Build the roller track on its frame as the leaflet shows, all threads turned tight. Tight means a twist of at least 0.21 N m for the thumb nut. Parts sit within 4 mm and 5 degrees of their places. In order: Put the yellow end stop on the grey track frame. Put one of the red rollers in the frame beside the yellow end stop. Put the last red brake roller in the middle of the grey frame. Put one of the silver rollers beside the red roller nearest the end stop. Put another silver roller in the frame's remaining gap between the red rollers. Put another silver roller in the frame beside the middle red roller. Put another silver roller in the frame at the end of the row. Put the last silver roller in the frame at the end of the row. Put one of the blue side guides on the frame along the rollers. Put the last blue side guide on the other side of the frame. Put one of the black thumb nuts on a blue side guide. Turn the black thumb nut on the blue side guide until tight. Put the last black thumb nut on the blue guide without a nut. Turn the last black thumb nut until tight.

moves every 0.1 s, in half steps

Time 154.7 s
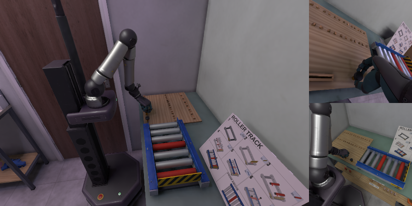C533 R473669487500600500595500469024t515526624i524565625m505564625r490540563l479539557e456533471

R499424496i497484495m500485494r500500497
R498424499r500500497l500500498
R497436497t504530489r500500497l500500498
R498460499
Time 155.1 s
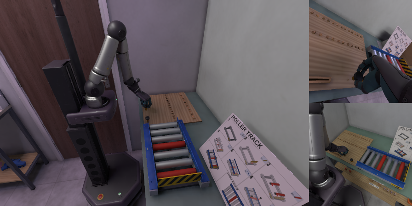C533 R472657487500600500595500469024t515525624i523565625m506564625r490540560l479540554e444523464

Ri498484494r500501497l500501498
R499492498
hold
Rr500501499l500501499
hold
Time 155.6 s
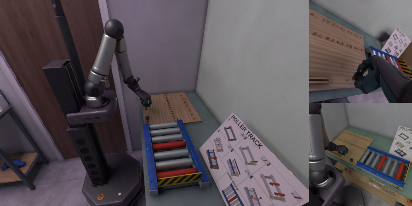C533 R473655487500600500595500469024t515526624i523565625m506564625r490541557l478541552e441521463

R501490496
R502472493t503530489r499501499
R513456480
R531444456
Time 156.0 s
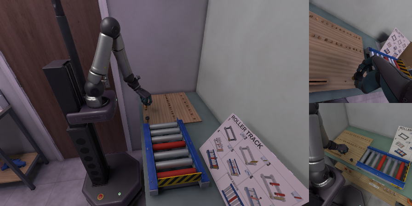C533 R474650486500600500595500469024t515526624i523565625m506564625r490542556l478542551e437518461

R552448429
R569464407
R580480396
R585492390
